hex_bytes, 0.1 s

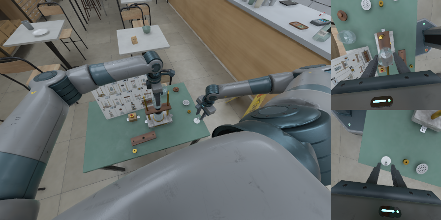R 252 714 383, 0 100 0, -44 0 90, 38. L -53 547 404, 0 100 0, 28 0 -96, 55. Base. Camera 803, 0 86 52, 100 0 0

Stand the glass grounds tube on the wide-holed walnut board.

800800800800800800B348047FC822800800800B0A800800800
